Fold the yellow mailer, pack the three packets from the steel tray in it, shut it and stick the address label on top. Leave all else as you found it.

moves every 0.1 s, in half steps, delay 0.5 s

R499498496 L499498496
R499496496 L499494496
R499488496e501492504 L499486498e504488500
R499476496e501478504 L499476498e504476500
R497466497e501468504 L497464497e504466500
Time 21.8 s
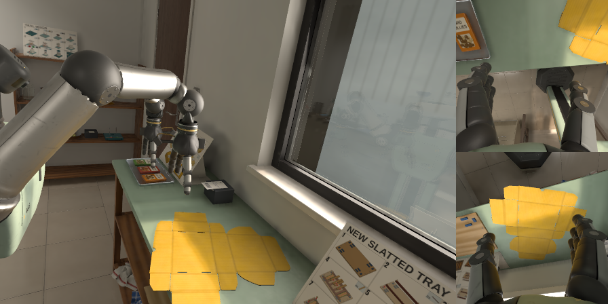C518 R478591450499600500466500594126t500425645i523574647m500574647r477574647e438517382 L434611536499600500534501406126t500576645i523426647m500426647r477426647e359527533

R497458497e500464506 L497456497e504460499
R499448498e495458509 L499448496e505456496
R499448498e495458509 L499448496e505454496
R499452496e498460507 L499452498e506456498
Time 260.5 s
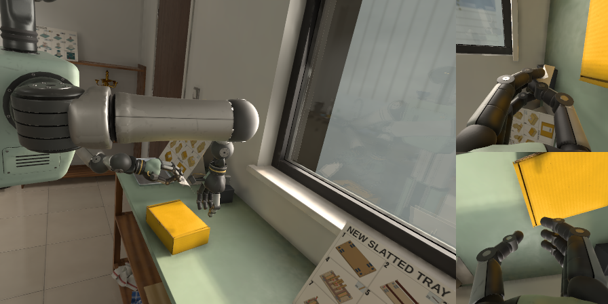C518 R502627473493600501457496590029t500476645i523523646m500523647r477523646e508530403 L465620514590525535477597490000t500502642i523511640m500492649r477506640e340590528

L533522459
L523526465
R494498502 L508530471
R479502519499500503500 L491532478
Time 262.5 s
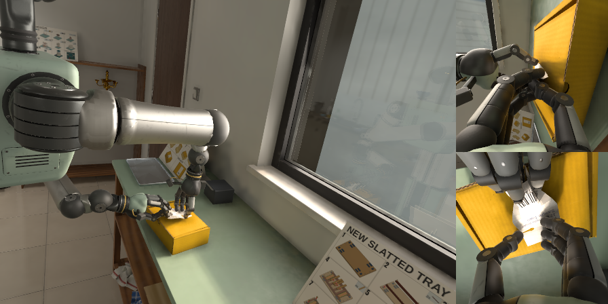C518 R479645492488599498457497590029t500476645i523522646m500523647r477521645e494543427 L463639481586527542476596487000t500503643i523511640m500492648r477507640e345614496

Rt500499501
Rr500505503
L502500499
Rt500498500r500506503
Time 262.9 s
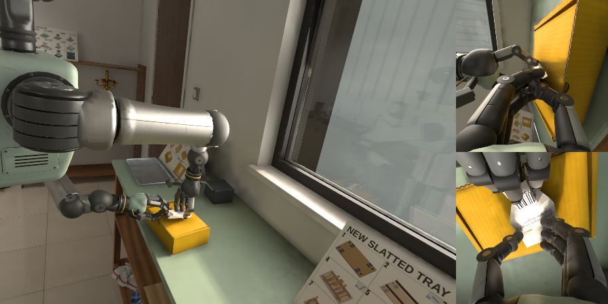C518 R479645492489599499457496590029t500476645i523523646m500523647r477521645e494543426 L463639481586527542476596487000t500503643i523511640m500492648r477507640e345614496

Rr500507503
hold
hold
R495500493496500501500r500508504
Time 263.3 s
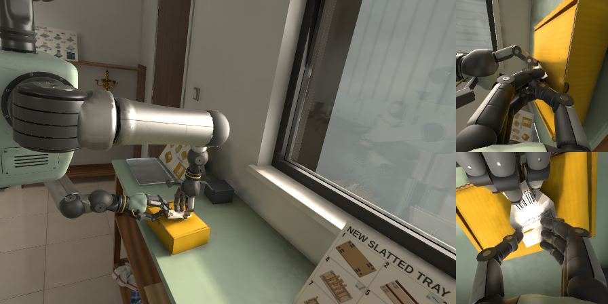C518 R479645492489599499457496590029t500476645i523523647m500523647r477521646e494543426 L463639481586527542476596487000t500503643i523511640m500492648r477507640e345614496

R491492493495500504500
R483494496494500507500t500501500r500508503
R482500498492500507500 L500500500503500501500
R484508498r500504501
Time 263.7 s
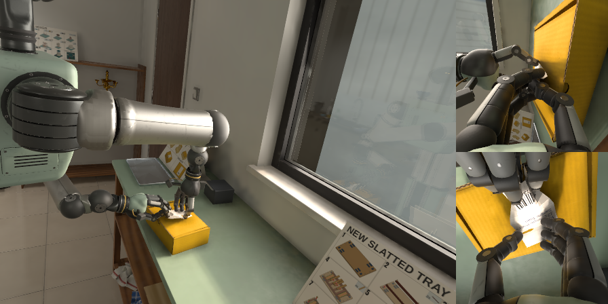C518 R479645492489599499457496590030t500475645i523523647m500523647r477521646e494543426 L463640481586527542476596487000t500503643i523511640m500492648r477507640e345614496

R490516495r500503501
Rt500503499r500502500
R491514495t500504499
Rt500505499r500502501
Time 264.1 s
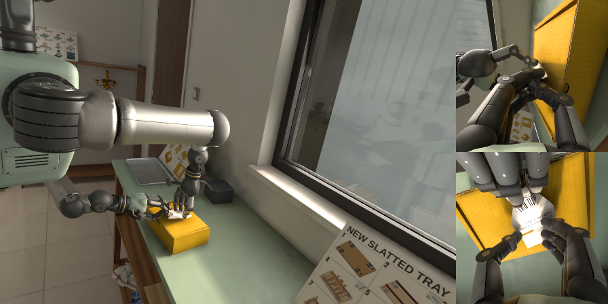C518 R478643492486599497458497591031t500474645i523523647m500523647r477526648e493542428 L464640481586527542476596487000t500503643i523511640m500492648r477507640e345614496

Rt500504499i500499500m500499500r500501501 L502498499
Rt500507498i500497499m500497499r500497500 Lt500492497m500519491
R491510495t500510497i500495499m500495499r500495499 L501496497t500497499m500509496
R493508494t500513496i500494498m500495498r500493498 L499494498t500501500m500500499
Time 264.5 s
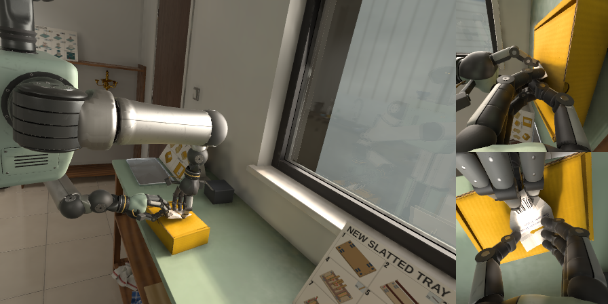C518 R477644492486599496458497591033t500472646i523523647m500523647r477526647e493543428 L463640481586527543475596488000t500503643i523511640m500492648r477507640e345614496

Rt500514496m500496499 L499494496i500499500m500500499r500499500
R492508497r500493499 L495492493t500501500i500498500m500500499r500498500
R491506499500500500500t500511497 L486492486t500501499m500500499
R491506499503500497500t500509498i500499500r500499501 L479492480t500502500i500496501m500498500r500496501e481504484
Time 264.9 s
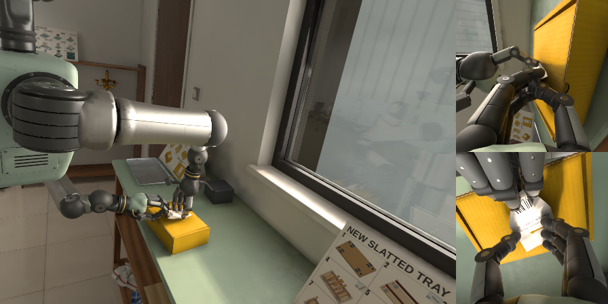C518 R477644492486599496458498591032t500472645i523522647m500521646r477525646e493543428 L463639481586527543475596488000t500503643i523511640m500492649r477507640e345615496

R494508496507500491500t500505499i500501501m500501501 L468494474t500506499i500488503m500494499r500490503e465506471
R496508495510502487500t500501500i500502501m500502501r500503502 L457498467t500511499i500483504m500493499r500484504e450506462
R497506493511502485500i500503501m500504501r500503502 L442504473t500517500i500483504m500492499r500481504e438500469
R498506494511500485500t500494502i500505501m500505501r500505503 L433506483t500521500i500481504m500491500r500481504e437490488
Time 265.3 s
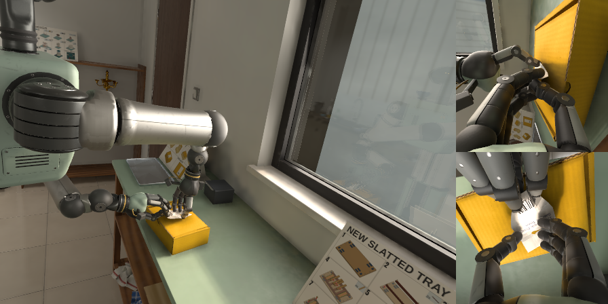C518 R477644491485599495458498591023t500476644i523518645m500517645r477520644e493543428 L463639481586528543475596488000t500506644i523510640m500490648r477506640e344615496

Rt500492503r500506503 L437504503t500518500i500484503m500493500r500487502
R499502498t500490504m500504501r500506502 L447502523t500514499i500488501
R504494499t500490503m500502500 L438498544498502501500t500507499
R502482495t500490503r500503500 L427490561499504503500t500503500i500497500r500498500
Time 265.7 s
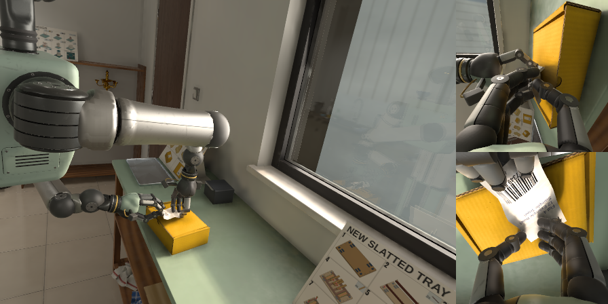C518 R476645492493600502458495591019t500481643i523518646m500518646r477518644e495543425 L455638475586528542475596488012t500514644i523497643m500485647r477494644e334615489

R496470491t500492502r500499499e507476495 L436476577500510504500t500499501e438414604
R485464484t500499500 L455462587498516507500t500497501e451390622
R475474475t500503499 L467456590497520510500t500495501
R465490466t500504499 L473452590497522510500t500494501
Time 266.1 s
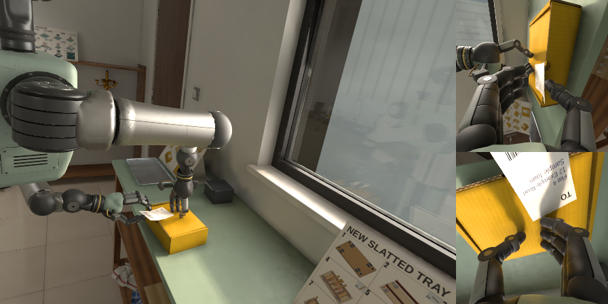C518 R475645492498600506457494590025t500479644i523522646m500523647r477523647e496542424 L442639477586528542475596488039t500534644i523479646m500477647r477478646e322610494

R468508468 L478450591497524510500t500494501
R476522473 L477452589495522510500t500495500
R485530484 L478460575497518510500t500495500
R493530492 L484472552498514507500
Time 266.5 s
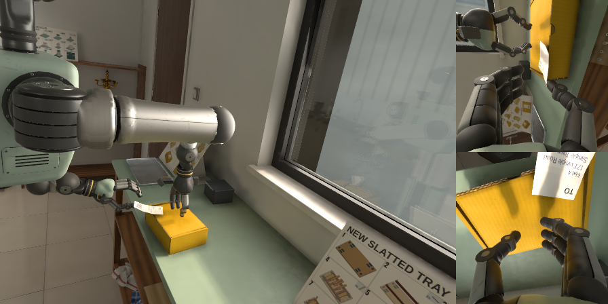C518 R474639489498600506457494590034t500471646i523522646m500523647r477524647e498538422 L430633495588532534470595489039t500534644i523478646m500477647r477477646e310587518

R499522496 L491486525t500497500
R499514496
hold
R499508498
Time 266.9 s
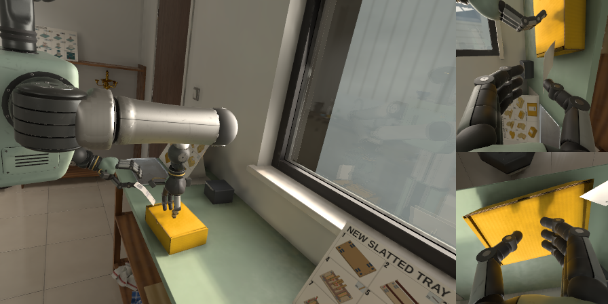C518 R468642484498600505457494590031t500475645i523522646m500523647r477524647e499541420 L424624514590540519461592492033t500528645i523478646m500477647r477477646e302553532

R499496498
R499482498 Lt500501500
R502466495
R506456489
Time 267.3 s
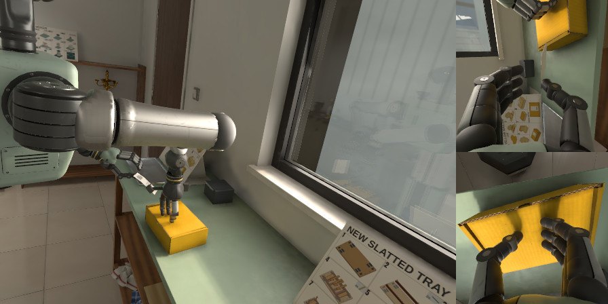C518 R467645484499600505457495590030t500476645i523522646m500523647r477524647e498543421 L423621519590542515459591493030t500524645i523478646m500477647r477477646e301547532

R523446472 Lt500501500
R542434453e531452449 Lt500501500e500502500
R555436442e534448435 Lt500501500
R560446435501496497500e530446430 Lt500501500
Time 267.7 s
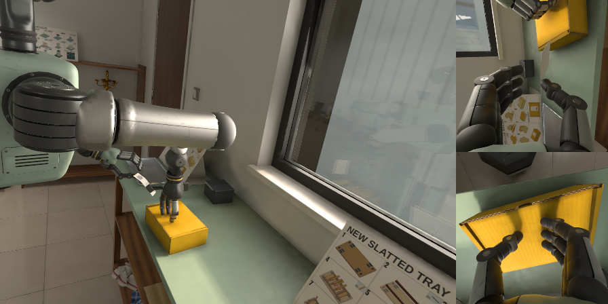C518 R467643484498600505457495590030t500475645i523522646m500523647r477524647e499541420 L423621520590542515459591493030t500524645i523478646m500477647r477477646e301547532

R563452426501486497500e530444417
R563458419503478497500e526454408 L499498498t500501500
R563464415505474496500e521464399
R561470416505472496500e515476397
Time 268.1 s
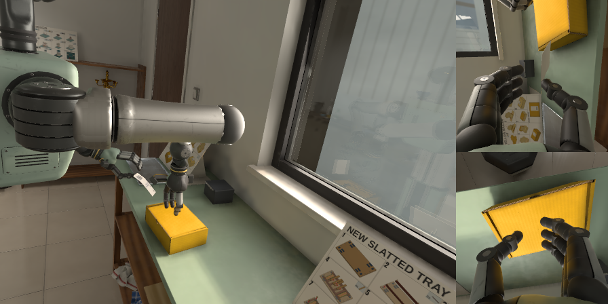C518 R474631477499600506457494590030t500475645i523522646m500523647r477524647e505532410 L423621519590542515459591493031t500525645i523478646m500477647r477477646e301547532

R561468416504470494500
R558468419504470494500
R546476437503478497500
R531484458501486497500
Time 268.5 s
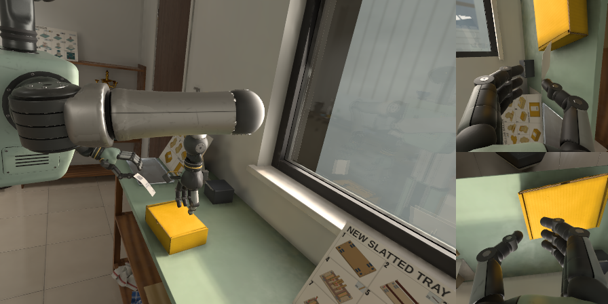C518 R487621461500600508447493585030t500475645i523522646m500523647r477524647e511521389 L423621520590542515459591493032t500526645i523478646m500477647r477477646e301547532

R515492479
hold
Lt500499500
R497500499500500500500
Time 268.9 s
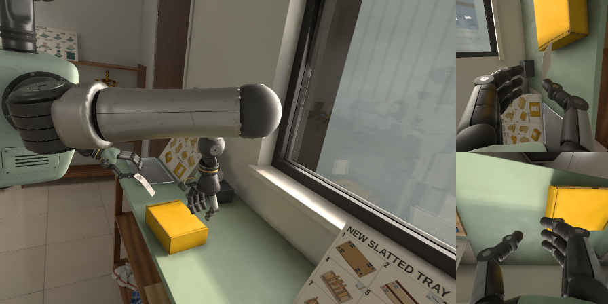C518 R500615444502599512430492571030t500475645i523522646m500523647r477524647e512519366 L423621519590542515459591493032t500527645i523478646m500477647r477477646e301547532

hold
hold
L499498496
L497498497
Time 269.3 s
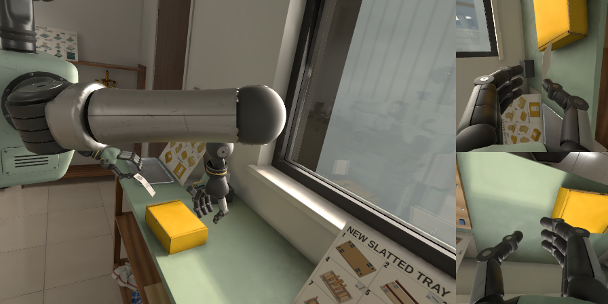C518 R503613441502599512427493568030t500475645i523522646m500523647r477524647e512519363 L423621519590542515459591493032t500527645i523478646m500477647r477477646e301547532

hold
hold
hold
hold
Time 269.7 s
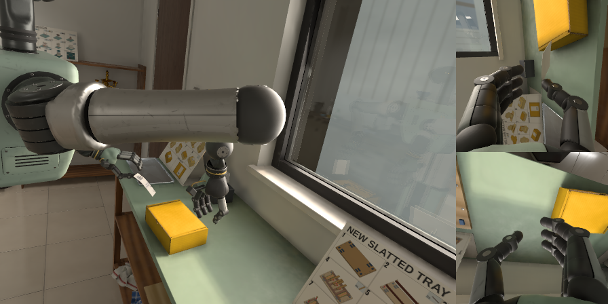C518 R503613441502599512427493568030t500475645i523522646m500523647r477524647e512519363 L423621519590542515459591493031t500526645i523478646m500477647r477477646e301547532

L502498495
R498500505498502501500 L510498487504496499500
R495502515497506503500 L524498478507490497500
R492506524497508503500 L540498465513484495500
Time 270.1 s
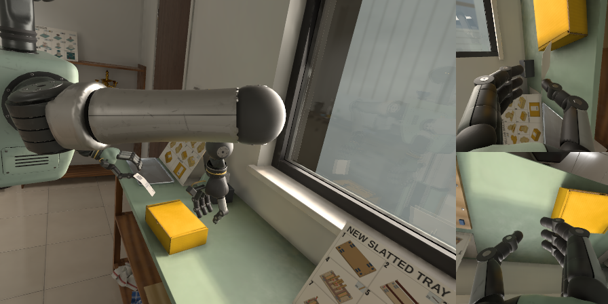C518 R503613441502599512427493568030t500475645i523522646m500523647r477524647e512519363 L423621519590542515459591493031t500526645i523478646m500477647r477477646e301547532

R493508531495510504500 L553496455517478493500
R491508536495512504500 L559496449519474493500e566670455
R490508540496514506500 L559498447519474495500
R490508540494514507500 L559498447519474495500
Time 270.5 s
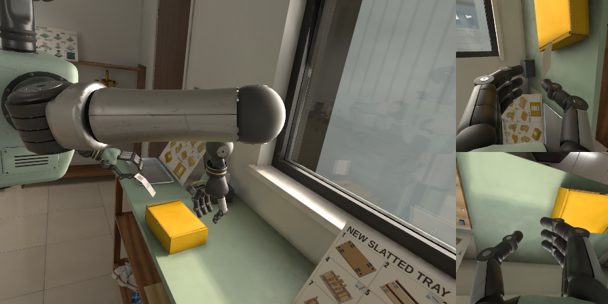C518 R502614442501599511428493569030t500475645i523522646m500523647r477524647e512519366 L425621517589541519460591494031t500526645i523478646m500477647r477477646e302553532

R488510541494514507500e493502563 L558500445517474495500e582654371
R487510544494516507500 L554502446513476495500e570630350
R487510544494516507500 L549504449509476496500e558600342
R488510546494516507500 L545508450507476495500e555574339
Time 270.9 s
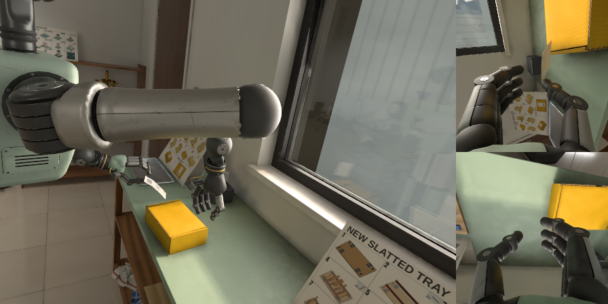C518 R501616450498600508435493576030t500475645i523522646m500523647r477524647e513520377 L438620508587532538465594500031t500526645i523478646m500477647r477477646e315585523

R489510547494516507500 L543510451505478496500e553550346
R488510546493516505500 L542510453503478497500e553532361
R489508543493514505500 L539508457500480496500e555516377
R489508539495512504500 L536514460500484496500t500501500e548506393
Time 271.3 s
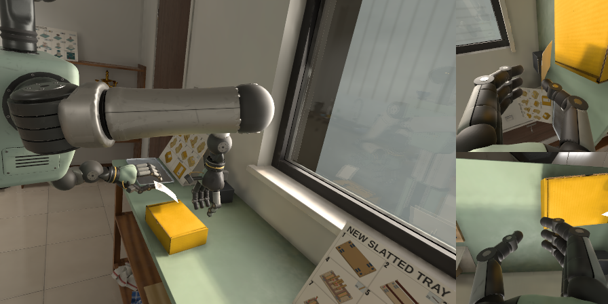C518 R499618460493600503444494583030t500475645i523522646m500523647r477524647e511521390 L450621497580525555468595504031t500526645i523478646m500477647r477477646e330613493

R489506532496512506500 L528520463501488497500e537498408
R491504527497510503500 L517528472502492499500e520494432
R492504523499508503500e485498532 L507532480e508494465
R481510523499504503500e483492533 L497534488
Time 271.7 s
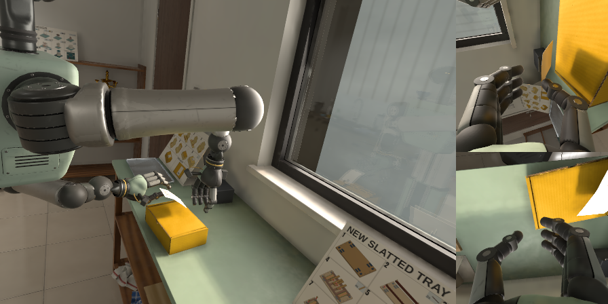C518 R497621469489599498454496589030t500475645i523522646m500523647r477524647e508523402 L459623488570522568470595501031t500526645i523478646m500477647r477477646e341621462

R472516526 L492532490
R463522532498498501500 L489532494
R461524532498500501500 L489528494t500499499
R459526533499500503500 L491520495t500499499
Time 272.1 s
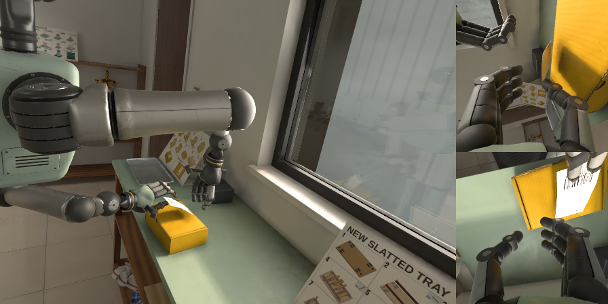C518 R495622476485599497461498592030t500475645i523522646m500523647r477524647e505524410 L464629482566520573471596500032t500527645i523478646m500477647r477477646e346620447

R459528531499500503500 L494514496t500499500
R465530525
R474532515
R481530507
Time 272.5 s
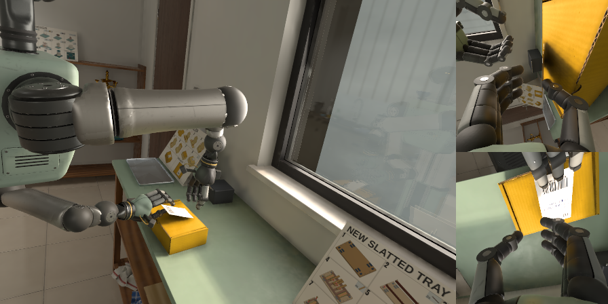C518 R488627482484599495462498592030t500475645i523522646m500523647r477524647e501527418 L462636480566520572471596500032t500526645i523478646m500477647r477477646e344620447

R486524501
R491514499
hold
Lt500501500
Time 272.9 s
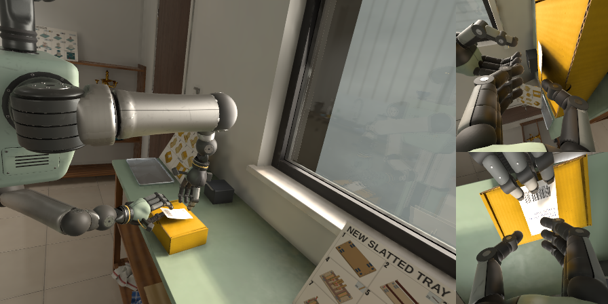C518 R481634488483598494462499592030t500475645i523522646m500523647r477524647e496532424 L462638480566520572471596499031t500526645i523478646m500477647r477477646e344620447

hold
hold
hold
R497498499 L498500501
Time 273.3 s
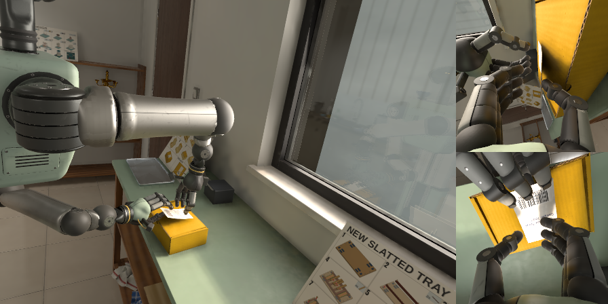C518 R480637488483598495462499592030t500475645i523522646m500523647r477524647e496535425 L462638480566520572471596499031t500525645i523478646m500477647r477477646e344620447

R496496501
hold
R497498499
hold
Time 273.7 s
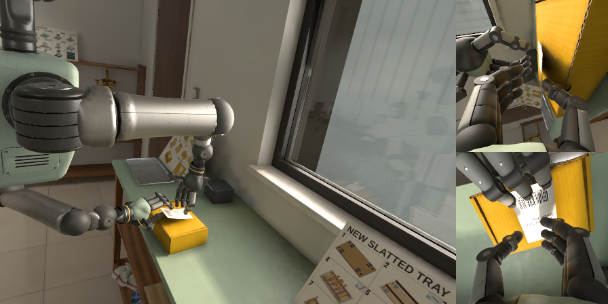C518 R480637488483598495462498592030t500475645i523522646m500523647r477524647e496535425 L462638480566520572471596499032t500526645i523478646m500477647r477477646e344620447

hold
R489514494
R481528490
R482530492
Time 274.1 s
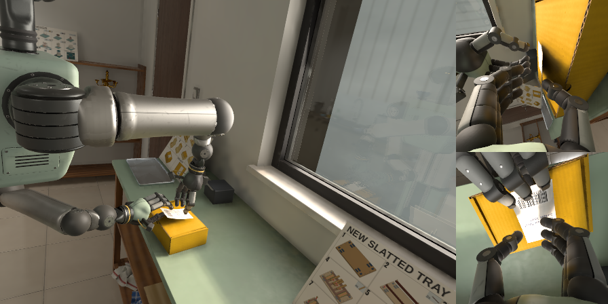C518 R479637488483598495462498592030t500475645i523522646m500523647r477524647e495534426 L462638480566520572471596499032t500526645i523478646m500477647r477477646e344620447

R488522498e493508505 Lt500499500
R493516498
R497512499
R499510498 Lt500500501
R499510496
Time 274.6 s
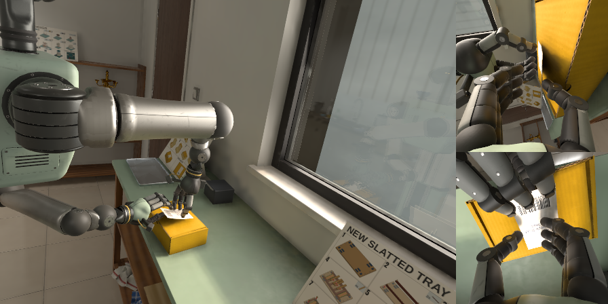C518 R477642487483598495462499592030t500475645i523522646m500523647r477524647e495538426 L462638480566520572471596499032t500526645i523478646m500477647r477477646e344620447

R500510496498500501500
Rr500502502 Lt500499500
hold
Rr500502503
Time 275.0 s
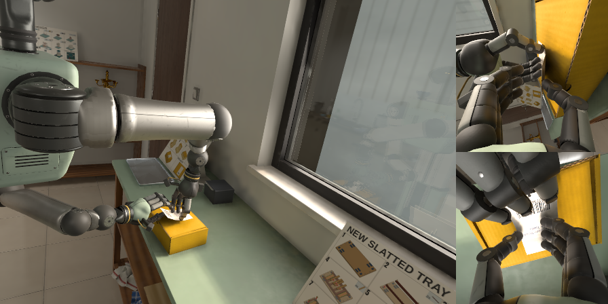C518 R476644488483598495462498592030t500475645i523522646m500523647r477522645e495538426 L462638480566520572471596499032t500526645i523478646m500477647r477477646e344620447

Rr500503503 L498498501t500499499
L495498498
R500512494r500504503 L491498495
L486498491
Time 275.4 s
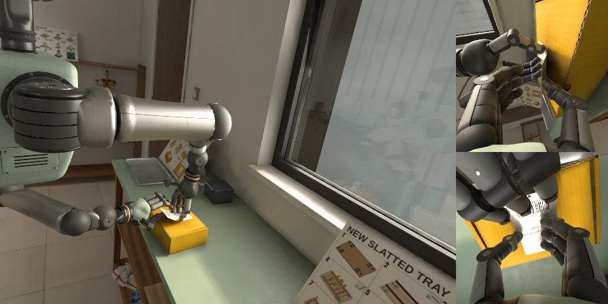C518 R476644488483598496461497592030t500475645i523522646m500523647r477522645e495538426 L462638480566520572471596499032t500526646i523478646m500477647r477477646e344620447

L479498485t500497499
R500512494499502496500r500506504 L471496481
R502512495502502493500 L466496479
R502514493505500490500r500508504 L461498479e465492482
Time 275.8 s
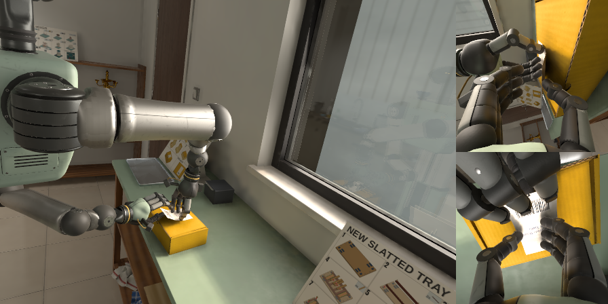C518 R476644488483598496461497592030t500475645i523522646m500523647r477521645e495538426 L461638480566520572471596500033t500527646i523478646m500477647r477477646e343620447

R500514496506500487500r500509504 L457498483e453486478
R500514496506502487500r500509504 L449496490500508500500e435486504
R500514496506502487500r500510504 L442494501500516500500
R501514497505502490500r500510503 L440496517500522500500
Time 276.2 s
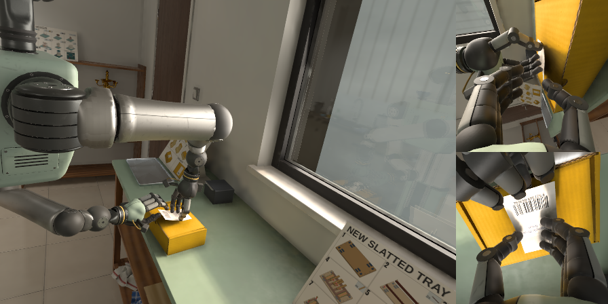C518 R476644487486599498461497592030t500475645i523522646m500523647r477520646e496538425 L456637476566520572471596499031t500526645i523478646m500477647r477477646e339619446

R502514499502500495500t500499500 L447494529500524500500
R502514499501500497500r500509502 L468496523502516499500
Rt500498501r500509502 L490498508
R502512499
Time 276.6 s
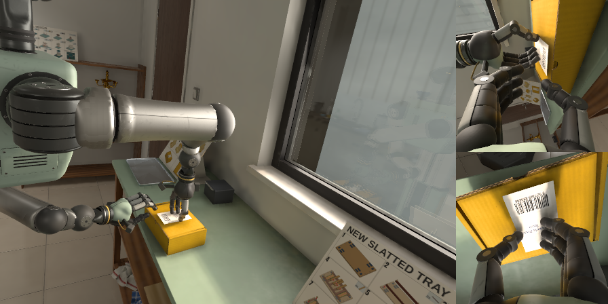C518 R475645487496600504461495592029t500476645i523522646m500523647r477521647e497537423 L445637474570520568471596501030t500525645i523478646m500477647r477477646e325616447

Rt500498501r500509501
Rr500509501
hold
hold
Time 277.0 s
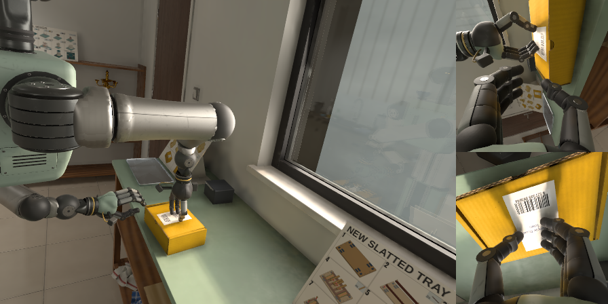C518 R475645487500600506462495592029t500476644i523522646m500523647r477522648e498537423 L438636478578520560472596505030t500525645i523478646m500477647r477477646e314613460

Rt500497502r500505501 L501500502
Rr500504501
Rt500497502r500503500
Rr500502500
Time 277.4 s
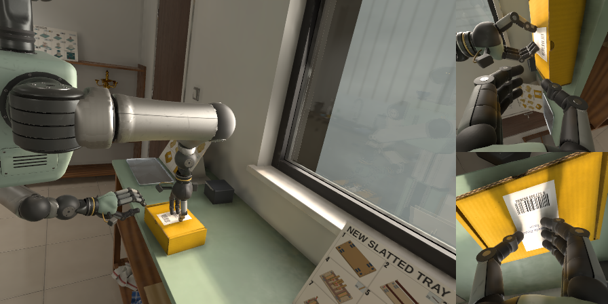C518 R475645487500600505462495592029t500476644i523523646m500523647r477526647e497537423 L438636478578520560472596505030t500525645i523478646m500477647r477477646e314613459

Rr500501500
R502512499500500500500t500496502r500499500 L495496504500504500500
R502514499497500499500r500498500 L484490515500510500500
R502514499494500496500r500497500 L468484534500518500500
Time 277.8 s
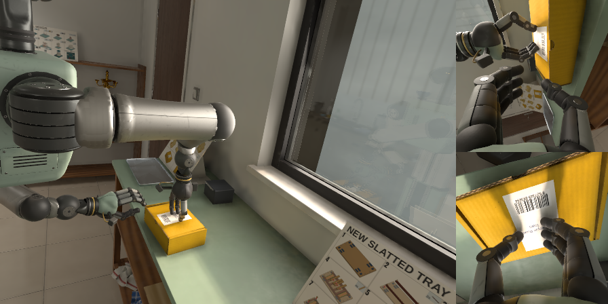C518 R475645487500600505462495592029t500476645i523523646m500523647r477527648e497537423 L438636478578520560472596505030t500525645i523478646m500477647r477477646e314613459

R502514499491500495500r500497500 L451476551499528498500
R502514499492500497500r500496500 L449472561496530500500
Rr500496500 L455472565493528503500
R503508492 L466470567491524506500
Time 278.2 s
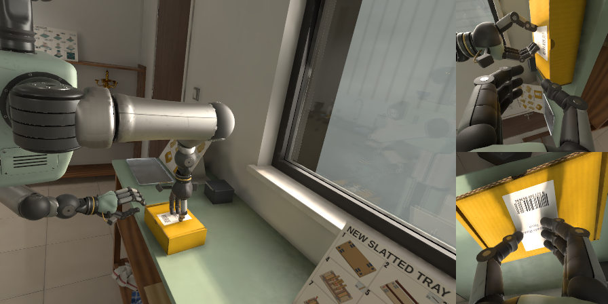C518 R475645487500600504462497592030t500476645i523523646m500523647r477528647e496537425 L437635479579520557472596506030t500525645i523478646m500477647r477477646e311611463

R505496491t500501500i500502501r500497501 L473470569488518509500
R503482490501500502500 L475470572485514512500
R493468494503500503500t500502499 L474470570485514510500
R475466486t500502499r500500499 L473470573483516511500
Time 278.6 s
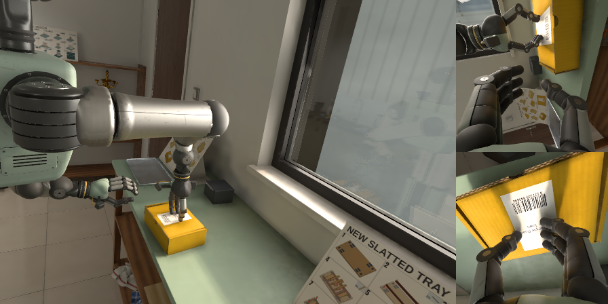C518 R475645488503600500462501592031t500473646i523521646m500522646r477525646e494537428 L426630492589522539473596508030t500525645i523478646m500477647r477477646e297595492

R450478472t500502499r500501500 L472470576483516511500
R444496468r500501500e501496502 L474472570485514510500
R461516479 L481480550488510509500
R479526489 L490486530493506505500
